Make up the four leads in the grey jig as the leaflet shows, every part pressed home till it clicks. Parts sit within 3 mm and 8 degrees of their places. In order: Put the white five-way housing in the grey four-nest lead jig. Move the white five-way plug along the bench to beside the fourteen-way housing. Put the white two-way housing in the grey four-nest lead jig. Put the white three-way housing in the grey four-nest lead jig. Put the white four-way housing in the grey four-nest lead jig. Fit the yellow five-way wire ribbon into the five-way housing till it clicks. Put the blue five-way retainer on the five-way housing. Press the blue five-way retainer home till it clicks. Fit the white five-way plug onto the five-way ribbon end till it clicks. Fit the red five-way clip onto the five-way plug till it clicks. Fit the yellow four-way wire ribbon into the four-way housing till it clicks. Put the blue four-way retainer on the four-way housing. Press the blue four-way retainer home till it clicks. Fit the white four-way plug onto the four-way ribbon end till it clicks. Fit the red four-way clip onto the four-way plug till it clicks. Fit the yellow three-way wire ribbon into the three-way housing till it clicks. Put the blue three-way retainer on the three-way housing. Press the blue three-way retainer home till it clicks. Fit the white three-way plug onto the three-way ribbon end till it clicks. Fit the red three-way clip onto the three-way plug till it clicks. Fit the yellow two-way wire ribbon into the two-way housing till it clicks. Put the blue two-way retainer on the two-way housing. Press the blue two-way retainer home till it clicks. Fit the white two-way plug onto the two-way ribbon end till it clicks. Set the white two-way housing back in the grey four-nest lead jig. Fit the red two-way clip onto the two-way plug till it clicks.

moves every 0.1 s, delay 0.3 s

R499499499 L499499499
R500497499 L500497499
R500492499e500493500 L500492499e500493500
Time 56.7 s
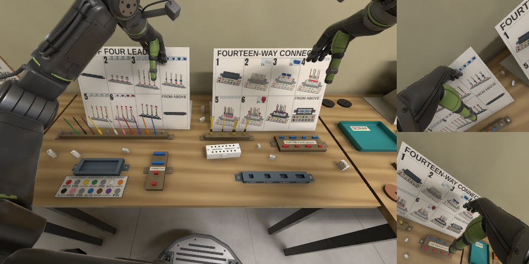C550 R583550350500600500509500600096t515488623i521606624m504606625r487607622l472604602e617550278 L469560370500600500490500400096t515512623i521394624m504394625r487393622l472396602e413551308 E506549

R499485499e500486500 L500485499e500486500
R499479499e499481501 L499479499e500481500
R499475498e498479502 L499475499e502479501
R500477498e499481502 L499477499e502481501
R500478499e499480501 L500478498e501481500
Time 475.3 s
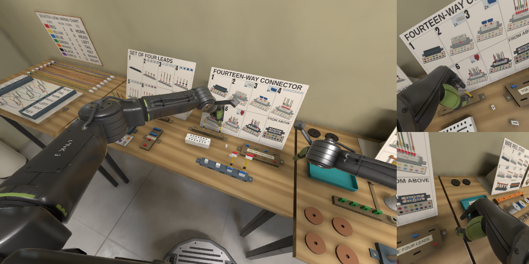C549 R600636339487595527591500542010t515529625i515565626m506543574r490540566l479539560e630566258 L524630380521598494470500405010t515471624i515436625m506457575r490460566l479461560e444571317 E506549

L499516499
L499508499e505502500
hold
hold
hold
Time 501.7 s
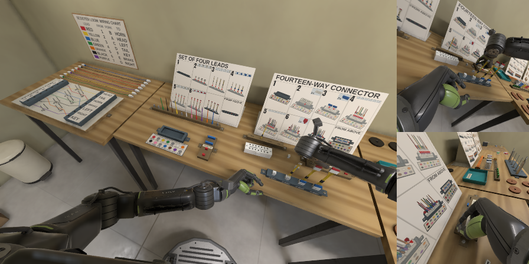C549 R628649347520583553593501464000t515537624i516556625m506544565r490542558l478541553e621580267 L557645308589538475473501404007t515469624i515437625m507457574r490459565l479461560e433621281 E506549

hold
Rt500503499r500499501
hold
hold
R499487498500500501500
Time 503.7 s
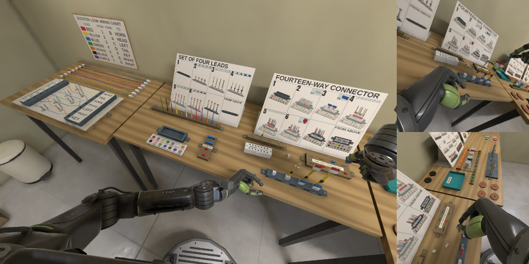C549 R620609313502583556587527458000t515537624i516554625m507544567r490542559l478540554e635558233 L557645308589538475473501404007t515469624i515437625m507457574r490459565l479461560e433621282 E506549

R494504495m500500501
R494503494500501501500r500499501
R495504494i500498499
R495504495
R494504495e499505496
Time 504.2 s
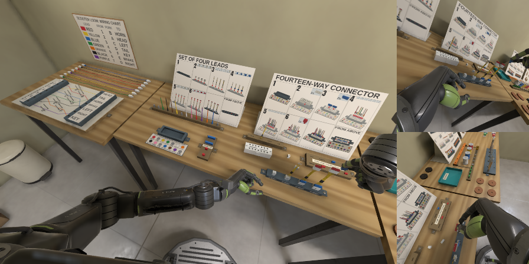C549 R617613309500583556586529457000t515537624i516554625m507544567r490542560l479540554e635558231 L557645308589538475473501404007t515469624i515437625m507457574r490459565l479461560e433621282 E506549

R493503495501500501500e500510496 Le500501502
R493503496e499512496
R494503495e499514495
R492508494500500501500e498519495
R487515492500501502500e496529495
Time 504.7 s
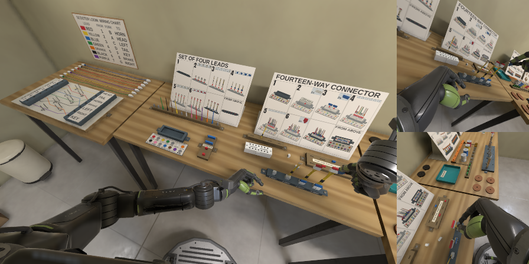C549 R613611308499582557585530457000t515537624i516554625m507544568r490541560l479540554e634556231 L555641308589538476474501404007t515469624i515437625m507457574r490459565l479461560e432617282 E506549

R482521492501501502500e492538497
R478524492501502502500e489543498
R472529497501502503500e483551503
R467533504501503504500e476557509
R465531515501503504500e469558517
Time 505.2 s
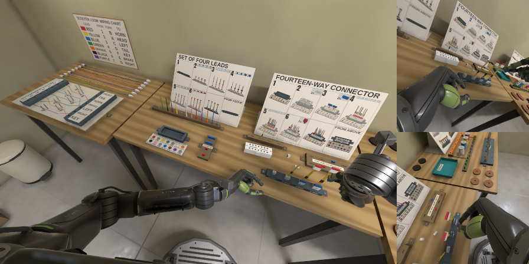C549 R608623304498582557583533456000t515537624i516554625m507544568r490541560l479540554e633574229 L557645308589538475473501404007t515469624i515437625m507457574r490459565l479461560e433621282 E506549

R468524525502503503500e468548524
R479518527501502502500
R491514525501501502500
R499512518
R503509512
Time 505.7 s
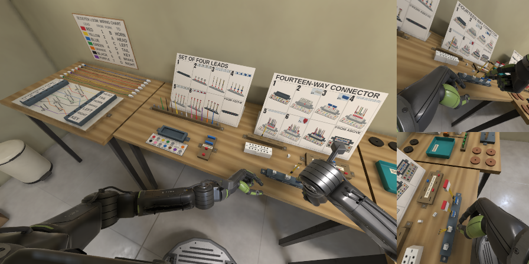C549 R591639313495581559578540452000t515537624i516554625m507544568r490541560l479540554e617605238 L557645308589538475473501404007t515469624i515437625m507457574r490459565l479461560e433621282 E506549

R502504505
hold
hold
R499499499
hold
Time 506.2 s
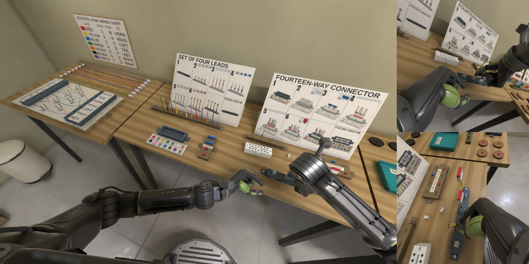C549 R592644319494580560578541452000t515537624i516554625m507544568r490541560l479540554e614607241 L557645308589538475473501404007t515469624i515437625m507457574r490459565l479461560e433621282 E506549

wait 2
R500500500500498501500
R502501501500496503500
R502501501500496503500
R501501500500497502500
R500500500500498501500t502504499
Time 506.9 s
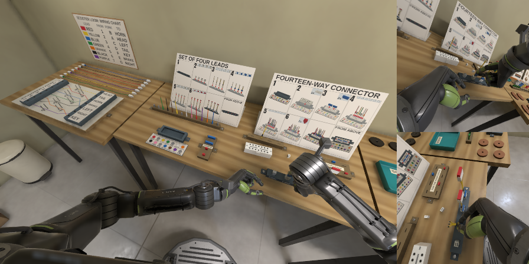C549 R592644319493580560578542453000t515537624i516554625m507544568r490541560l479540554e615607241 L557645308589538475473501404007t515469624i515437625m507457574r490459565l479461560e433621282 E506549

R500499500
hold
R499499499
hold
hold
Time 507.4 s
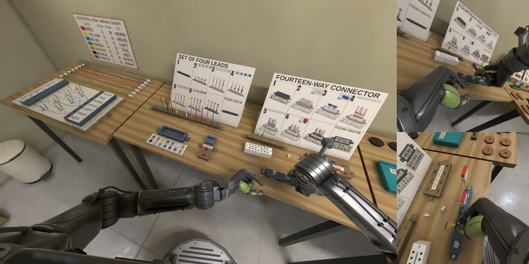C549 R593645320487580559579544457000t515537624i516554625m507544568r490541560l479540554e616605239 L557645308589538475473501404007t515469624i515437625m507457574r490459565l479461560e433621282 E506549

hold
hold
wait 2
R499498498
R498498497
R497497495
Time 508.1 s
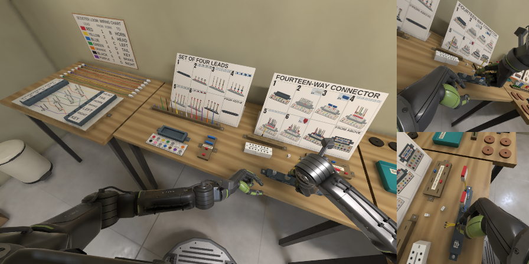C549 R593645320488580559579544457000t516537624i516554625m507544568r490541560l479540554e616605239 L557645308589538475473501404007t515469624i515437625m507457574r490459565l479461560e433621282 E506549

R497496495
R498496495
R497496495
R498497496
R499498498
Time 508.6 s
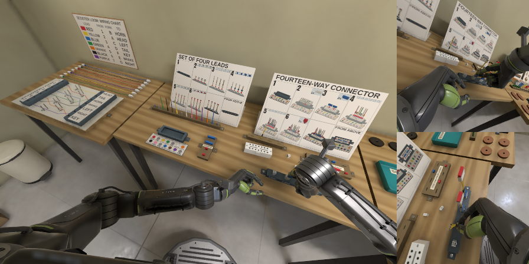C549 R592644318488580559579544457000t516537624i516554625m507544568r490541560l479540554e617605238 L557645308589538475473501404007t515469624i515437625m507457574r490459565l479461560e433621282 E506549

hold
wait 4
R500490492500499500500
R502481485500498500500e512485491
R511471482500498500500e521473486
R521463482500498500500e525463482
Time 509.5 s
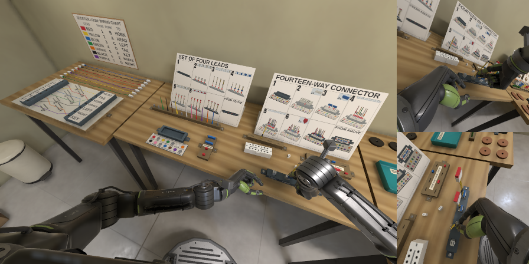C549 R592643317487580559579544457000t516537624i516554625m507544568r490541560l479540554e618604236 L557645308589538475473501404007t515469624i515437625m507457574r490459565l479461560e433621282 E506549

R527458485500498500500
R529457489500498500500
R529457495t500504499i501497499
R527458503500499500500
R525464516
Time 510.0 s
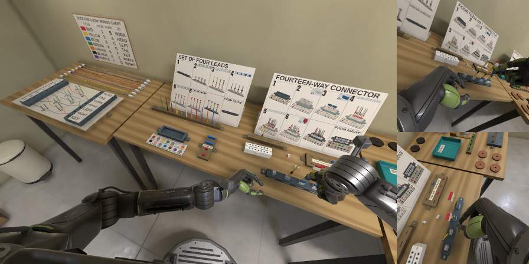C549 R600628308486580559580544460000t516537624i516555625m507544568r490541560l479540554e627589229 L557645308589538475473501404007t515469624i515437625m507457574r490459565l479461560e433621282 E506549

R522474528
R516492538
R510510544501499500500
R507524543
R507532539
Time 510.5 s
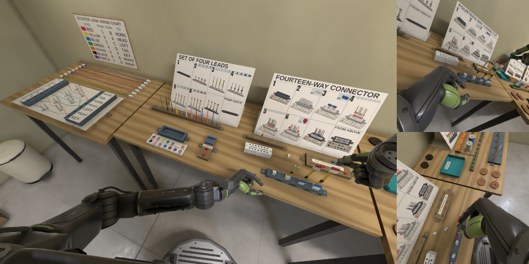C549 R615609314484580558581544461000t515537624i517554625m507544568r490541560l479540554e633574229 L557645308589538475473501404007t515469624i515437625m507457574r490459565l479461560e433621282 E506549

R509537533i500497499
R511540529t501505499i500496499
R515542524m500500499r499501499
R517543519501500498500t501506498
R516540512i501496499l500500499
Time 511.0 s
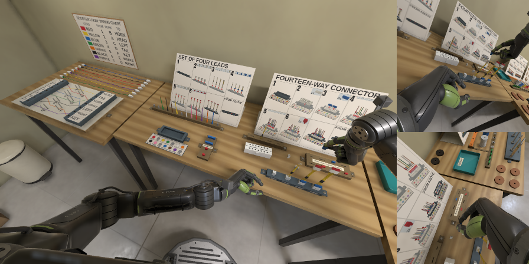C549 R621621336483579558581545462000t515537624i517554625m507544568r490541560l479540554e625589246 L557645308589538475473501404007t515469624i515437625m507457574r490459565l479461560e433621282 E506549

R512535506502501499500
R507526502
R502519499
R499509498t501505499
R498503498t501504499i500496499
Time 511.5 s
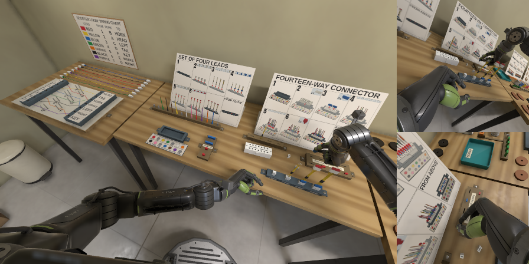C549 R629643346484579560581545463000t515537624i517554625m507544567r490542559l479540554e619597250 L557645308589538475473501404007t515469624i515437625m507457574r490459565l479461560e433621282 E506549

Rm500500501l500500501
Rt501505499i500497499r500500501
hold
hold
hold
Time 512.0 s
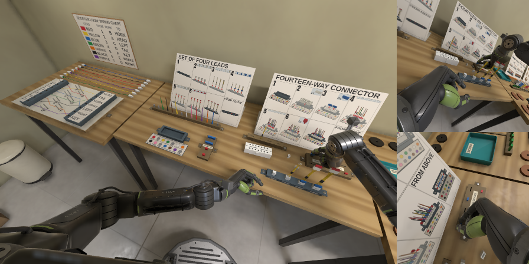C549 R630648346485578560581545463000t515537624i517554625m507544567r490542559l478540554e618599250 L557645308589538475473501404007t515469624i515437625m507457574r490459565l479461560e433621282 E506549

hold
R500499499499502500500
R501500499499504500500
R501500499500504500500
R500499499500503500500
hold
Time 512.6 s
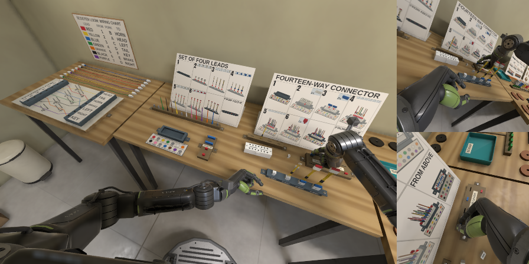C549 R630649346485579560581544461000t515537625i516554625m507544568r490542560l478540554e618599250 L557645308589538475473501404007t515469624i515437625m507457574r490459565l479461560e433621282 E506549

hold
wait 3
R499499499500499500500
R499501499
R500501499500499500500
R499501499
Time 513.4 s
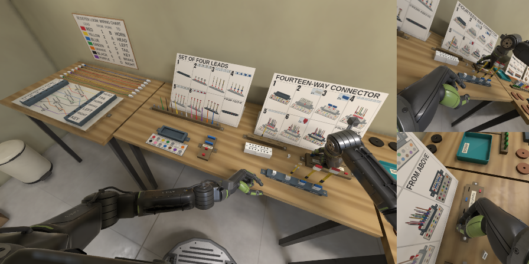C549 R630649346488579560579544458000t515537625i516554625m507544568r490542560l478540554e617600251 L557645308589538475473501404007t515469624i515437625m507457574r490459565l479461560e433621282 E506549

R499501499
R499501499
R499501499
R499501499
hold
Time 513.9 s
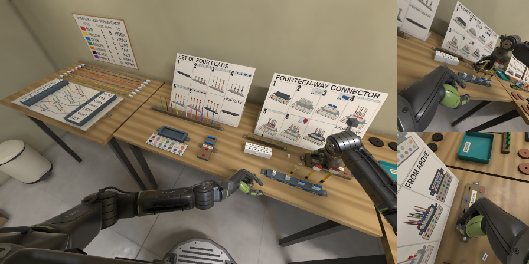C549 R630650346487579560580544459000t515537625i516554625m507544568r490542560l478540554e617600251 L557645308589538475473501404007t515469624i515437625m507457574r490459565l479461560e433621282 E506549

hold
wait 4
Rt500502499i500498499
Rt499500500i500499500
Rt500498500i500502500
Rt500496500i499504500
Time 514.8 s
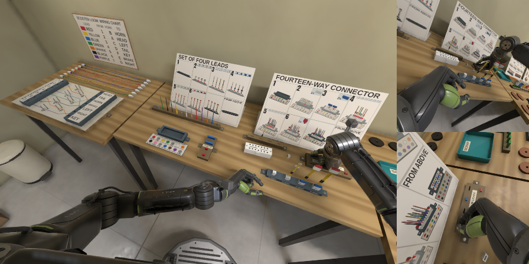C549 R630651346487579560580544459000t515537625i516554625m507544568r490542560l478540554e617600251 L557645308589538475473501404007t515469624i515437625m507457574r490459565l479461560e433621282 E506549

Ri499505500
Rt500498500m500500502r500500502l500500502
Rm500499504r500498503l501499503
Rt500501500i499502501
Rm500500502r500500502
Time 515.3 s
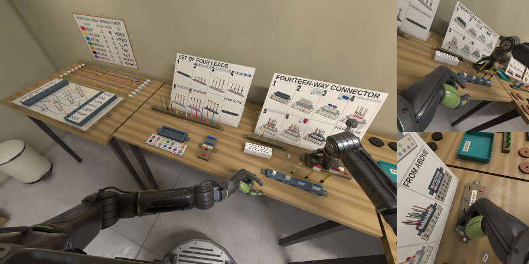C549 R630651346487579560580544459003t515533625i516558625m507544568r490542561l478540555e617600251 L557645308589538475473501404007t515469624i515437625m507457574r490459565l479461560e433621282 E506549

Ri499503501m500500501r500500501l500500501
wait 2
R499497499t500495500i499509500m500500501r500500501l500500501
R499495499500500499500i499511500m500500502
R498493499499499493500i499511500r500500502
R496493500498498487500r500500501l501500501
